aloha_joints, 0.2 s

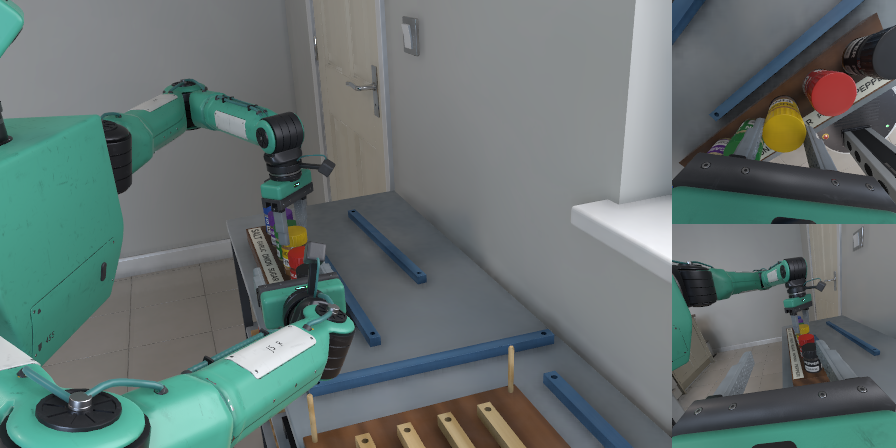R joints 86 33 -106 107 11 41 -115, 443 80 200, -40 92 0, 92 40 -1, 84. L joints 78 92 -80 136 88 -88 -158, 362 411 118, 1 1 -100, -38 -93 -1, 52. Torso joints 536. Base. Camera 698 -781 639, -19 91 -38, 98 17 -9
[1.366, 1.604, -1.397, 2.368, 1.543, -1.543, -2.764, 0.48, 1.506, 0.570, -1.847, 1.860, 0.190, 0.713, -2.002, 0.76, 0.536, 0.000, 0.000, 0.000]

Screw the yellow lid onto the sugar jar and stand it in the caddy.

[1.356, 1.604, -1.404, 2.369, 1.530, -1.530, -2.761, 0.39, 1.506, 0.570, -1.847, 1.860, 0.190, 0.713, -2.002, 0.76, 0.536, 0.000, 0.000, 0.000]
